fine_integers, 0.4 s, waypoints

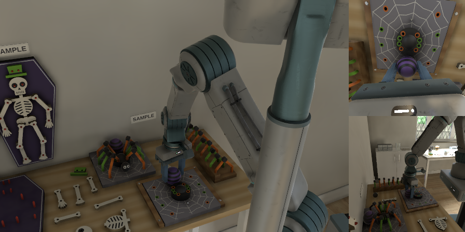R 483 180 47, 1 0 -100, -41 91 0, 54. Base. Camera -429 365 846, 83 -17 -52, -18 -98 2
48253,18045,4734,-6595,30605,23,5378,0,0,0

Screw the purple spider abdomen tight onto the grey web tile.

48247,18070,4717,-5748,30784,44,5012,-15,0,-5
